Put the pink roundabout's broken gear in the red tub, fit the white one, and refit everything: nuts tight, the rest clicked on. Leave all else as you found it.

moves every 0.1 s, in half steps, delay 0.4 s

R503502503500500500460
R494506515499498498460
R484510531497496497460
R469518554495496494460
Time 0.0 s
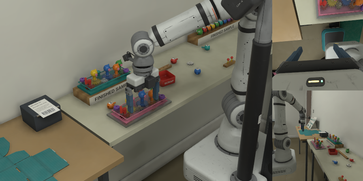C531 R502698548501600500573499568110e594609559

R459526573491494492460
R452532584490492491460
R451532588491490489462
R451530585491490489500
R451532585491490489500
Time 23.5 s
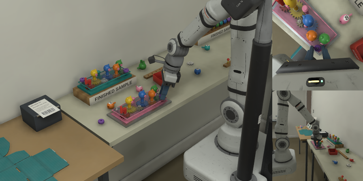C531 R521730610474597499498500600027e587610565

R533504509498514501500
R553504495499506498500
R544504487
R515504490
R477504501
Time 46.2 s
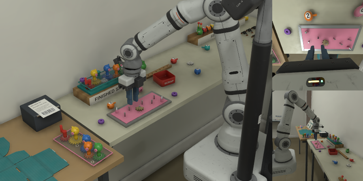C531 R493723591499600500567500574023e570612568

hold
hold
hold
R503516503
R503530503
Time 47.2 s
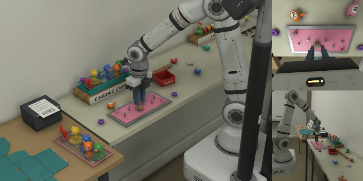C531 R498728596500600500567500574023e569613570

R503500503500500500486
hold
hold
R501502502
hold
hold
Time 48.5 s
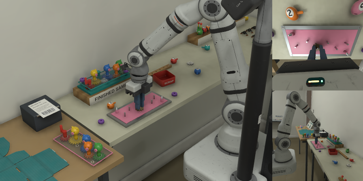C531 R498733596500600500567500574013e566613571

R510440518
R525456549
R542484585
R548502605
R550508607
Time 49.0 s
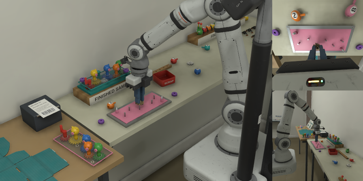C531 R498724596500600500567500574013e571612569

R550510604
R551510606
R550508607
R550508607
R550510607
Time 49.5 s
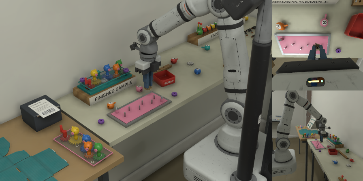C531 R507720616500600500567501574013e574612573

R549510603
R540508586
R531506565
R518506537
R507504515
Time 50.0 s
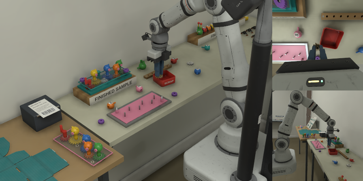C531 R521722645499600500567501574013e573615585

hold
hold
hold
hold
hold
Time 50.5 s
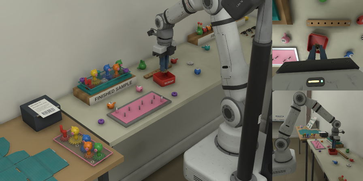C531 R526722657500600500567500574013e572617592

R500504500
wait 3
R503518497
R505536493
R505548493
R503550497
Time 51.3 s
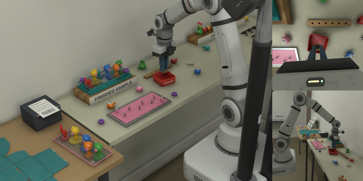C531 R526722656500600500567500574013e572617592

R501542502
R501530502500500500510
R501516502
hold
hold
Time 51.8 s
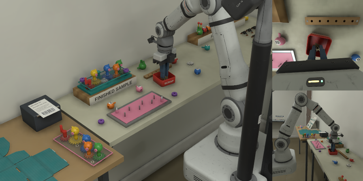C531 R527732655500600500567500574013e570619595

hold
hold
R503474503
R503444503499500498527
R509418511
R519414523
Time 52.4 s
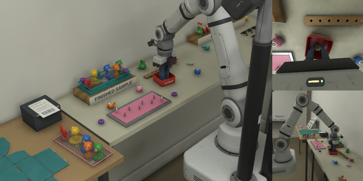C531 R527734655500600500567500574023e569620597

R542446551
R564488577
R575514594
R577518592
R575516591
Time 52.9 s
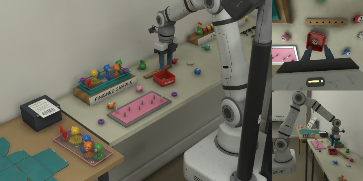C531 R529717658500600500567500574047e573617591

R575518594
R575518594
R571520586
R555532566
R533542540
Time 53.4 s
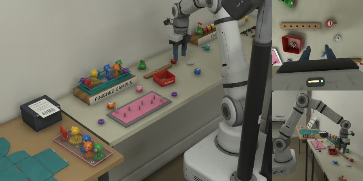C531 R548719681500600499567501574050e577621604

R514532520
hold
hold
R500502500
hold
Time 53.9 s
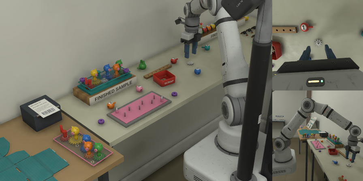C531 R561726697500600499567501574050e581630619

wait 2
R501514502500494500500
R501526502500490500500
R501534502500488500500
R501536502500488500500
R501536502500492500500
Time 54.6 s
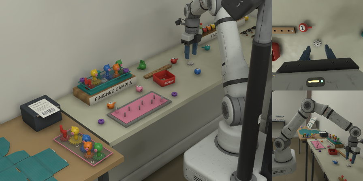C531 R561727698500600500567500574050e581631620

R501532502
R501520502
hold
hold
R501502502500500500480
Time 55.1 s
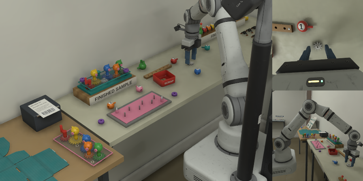C531 R561735698500600500560500580050e580633622

hold
hold
hold
hold
hold
hold
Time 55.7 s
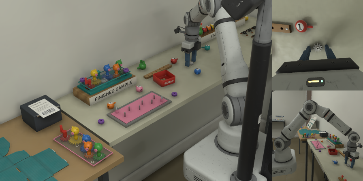C531 R561737698500600500560500580047e580633623

R501502502500500500496
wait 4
R500478503
R499454498498502501500
R488440479500506500500
R471444456500510500500
R457464432500510500500
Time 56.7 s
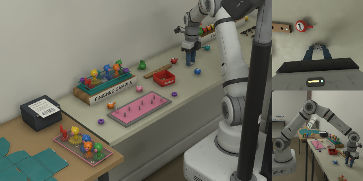C531 R561737697500600500560500580033e580633623

R447486417498510501500
R443500409498508501500
R443500409498508501500
R443500409498508501500
R443500409498510501500
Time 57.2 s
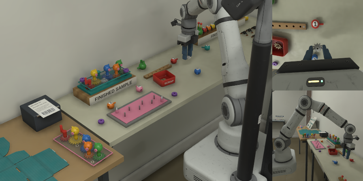C531 R556724689500600501564499577033e580625612

R443502409498510501500
R443500409498508501500
R442500411498508501500
R442500411498508501500
R443500409498508501500
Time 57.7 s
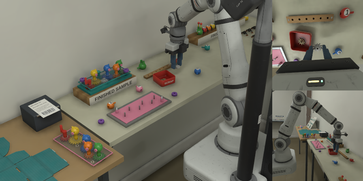C531 R539723662500600501571499570033e577618596

R443500409498508501500
R442500408498510501500
R443500409498510501500
R443500409498508501500
R442500411498508501500
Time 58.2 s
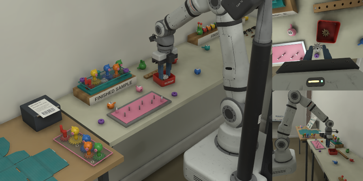C531 R526723641500600501576500565033e576613582

R440502409497508500500
R442502411497508500500
R444506414498508501500
R451514422497508503500
R469528453497506503500
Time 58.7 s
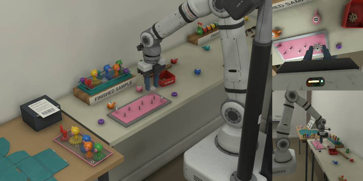C531 R510723614500600501581499558033e575612572

R487538485498504501500
R498530501
hold
hold
hold
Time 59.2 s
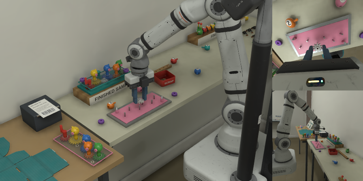C531 R498725596500600500585500553033e571612569

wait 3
R501502504
hold
R503502503
hold
hold
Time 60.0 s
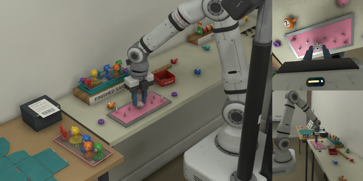C531 R498729596500600500585500552033e569613570

R503502503
R503504503
R503506503
R501508502
R501510502
R501512502
R503512503
R503512503
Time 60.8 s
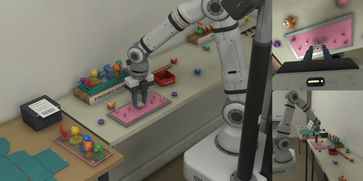C531 R498729596500600500585500552033e569613570

R503512503
R501512502
R501512502
R503512503
R503512503
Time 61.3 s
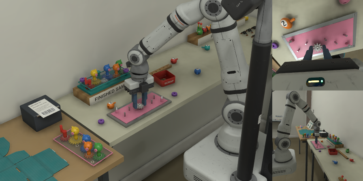C531 R498731596500600500585500552033e567613570

hold
hold
hold
R503502503500500500510
hold
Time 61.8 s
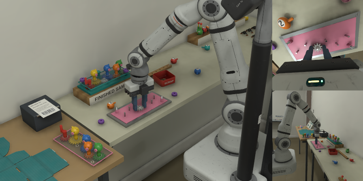C531 R498734596500600500585500552033e566614571

hold
hold
hold
hold
R501488502
R501466502500498500500
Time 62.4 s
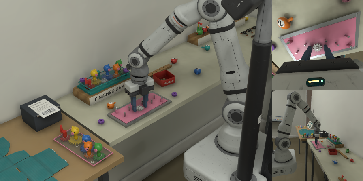C531 R498734596500600500585500552043e566614571

R490450491500496500485
R467450470500492500500
R445464447500488500500
R431482432498488501500
R427494428497488500500
R426498426499488498500
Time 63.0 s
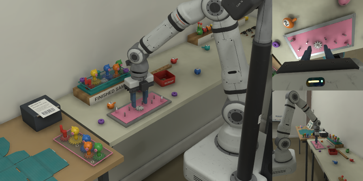C531 R497728595500600500584500554043e569613569

R425498425500488500500
R425496425498488501500
R423496426498488501500
R424496428498488501500
R426498426498490501500
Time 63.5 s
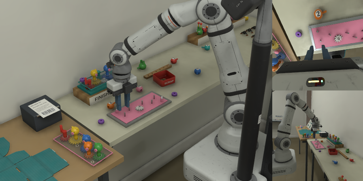C531 R480722578501600500578499562028e561614566

R426498426498490501500
R432498434498490501500
R447498448498492501500
R468498467498494501500
R486500486
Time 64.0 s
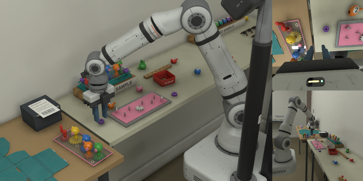C531 R460721558500600500571500570028e547620560

hold
hold
R503502503500500500500
hold
R503500503
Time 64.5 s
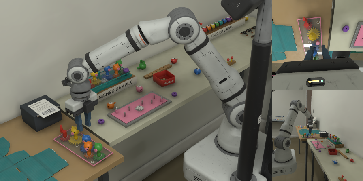C531 R448720546500600500567500574028e538625555

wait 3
R503522503
R503542503
R501554504
R501552504
R503548503
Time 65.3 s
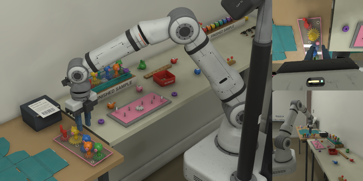C531 R448720546500600500567500574028e538625556

R503540500
R503522500
hold
hold
R503500503500500500472
